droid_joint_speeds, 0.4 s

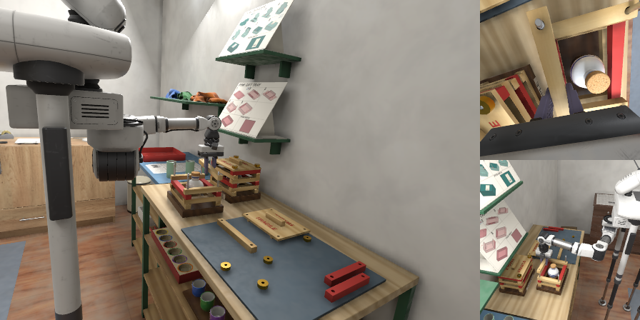R joints -81 97 86 91 83 94 84, 687 315 161, 1 0 -100, -100 8 -1, 24. Torso joints 646. Base. Camera 116 -753 490, 55 80 -21, 83 -55 9

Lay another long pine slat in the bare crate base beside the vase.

[-0.02, 0.07, -0.07, 0.02, -0.05, 0.04, -0.01, 0.69, -0.001, 0.000, 0.000, 0.000]
